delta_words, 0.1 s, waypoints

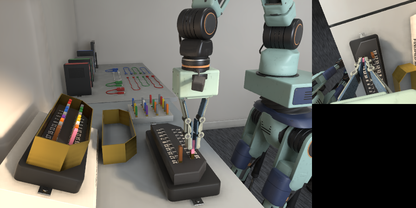R 90 282 563, 0 100 0, -98 0 -20, 7. Base. Camera 394, 0 31 95, 100 1 0

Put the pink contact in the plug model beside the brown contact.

R down 7 tipaway 0 close 7 B500500500
